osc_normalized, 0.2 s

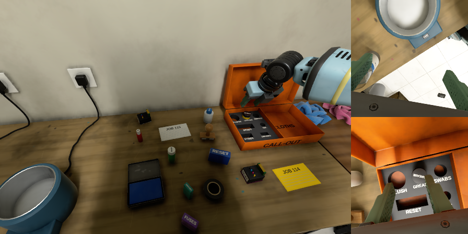R 651 -386 918, 38 -1 -92, -2 -100 0, 47. L 340 379 1051, 0 1 -100, -76 -65 0, 110. Base. Head -9 43. Camera 197 -13 1313, 72 -11 -68, -15 -99 0

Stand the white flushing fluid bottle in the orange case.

[0.021, 0.212, 0.066, 0.000, 0.000, 0.000, 0.15, 0.000, 0.000, 0.000, 0.000, 0.000, 0.000, -1.00, 0.000, 0.000, 0.000, 0.000, 0.000]
